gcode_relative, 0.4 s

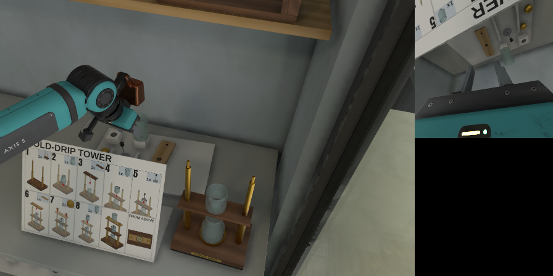R 670 -179 1072, 43 -6 -90, 12 99 -1, 45. Camera 96 -566 1691, 70 19 -69, 31 -95 5

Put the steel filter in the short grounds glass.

G91 G1 X49.5 Y60.8 Z-54.0 A-0.1 B0.7 C1.3 S45.1
